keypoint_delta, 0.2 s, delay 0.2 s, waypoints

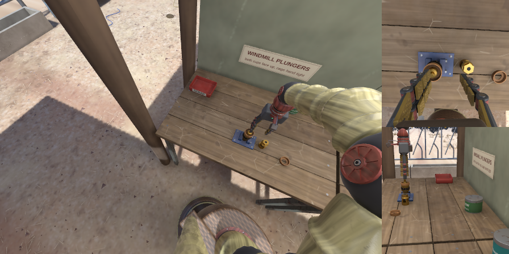R 358 679 342, 1 100 -1, 94 -1 -35, 62. Base. Camera 1715, 0 88 47, 100 0 0

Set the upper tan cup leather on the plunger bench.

R470530510508500523486501482 B500500500
